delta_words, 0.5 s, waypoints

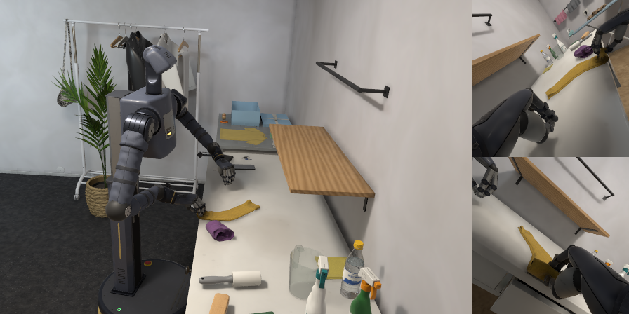R -114 918 1678, 56 83 0, 83 -56 0, 2, tips 15 43 122, 21 60 126, 4 60 125, -12 54 122, -28 55 110. L 1 886 1967, 21 92 -33, -50 39 77, 0, tips 10 -42 120, 21 -48 125, 4 -51 126, -13 -51 122, -27 -53 109. Base. Camera 1042, 2 35 94, 100 -6 0

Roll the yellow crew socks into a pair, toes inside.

R right 1 up 6 tipleft 5 close 2t505532482i499474489m501487494r500498499l501499500 L near 1 tipaway 0t499500500i500501499m499501499r500500500 B500500500
